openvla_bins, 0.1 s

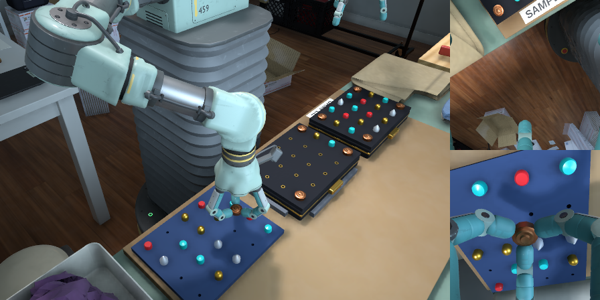R 23 127 747, -1 77 64, 5 64 -76, 21, tips 0 -19 131, 16 9 132, -16 9 132. L 352 -380 1006, -1 76 65, -70 46 -55, 142, tips 0 82 147, 71 -41 147, -71 -41 147. Base. Camera 661, 1 -76 -64

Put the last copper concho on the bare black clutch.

130 122 134 128 117 119 11 128 128 128 128 128 128 128 128 128 128 128 128 128 128 128 255 128 128 128 128 128 128 128 128 128 128 128 128
